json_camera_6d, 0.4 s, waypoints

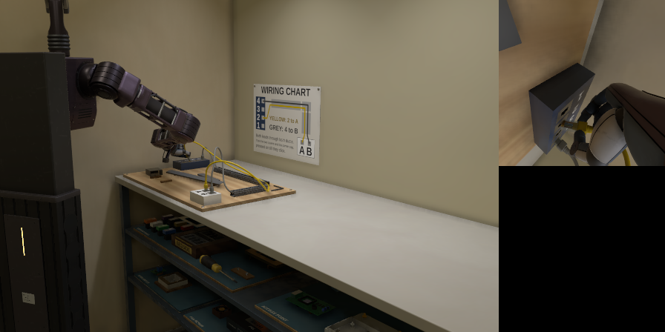R -255 -42 2109, 83 27 48, -52 7 85, 2, tips 12 27 91, 16 45 92, 5 38 53, -9 37 47, -19 36 43. Base. Camera 1287, 0 -98 -20
{"arm": {"position": [-0.255, -0.042, 2.109], "rotation": [-0.194, 0.961, -0.199, -0.516, 0.073, 0.854], "gripper": 0.002, "thumb": [0.012, 0.027, 0.091], "index": [0.016, 0.045, 0.092], "middle": [0.005, 0.038, 0.053], "ring": [-0.009, 0.037, 0.047], "little": [-0.019, 0.036, 0.043]}, "base": [0.000, 0.000, 0.000]}

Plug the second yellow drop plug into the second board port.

{"arm": {"position": [-0.254, -0.042, 2.106], "rotation": [-0.288, 0.956, -0.063, -0.533, -0.106, 0.839], "gripper": 0.000, "thumb": [0.019, 0.056, 0.068], "index": [0.023, 0.018, 0.064], "middle": [0.005, 0.038, 0.052], "ring": [-0.009, 0.036, 0.046], "little": [-0.019, 0.035, 0.043]}, "base": [0.000, 0.000, 0.000]}
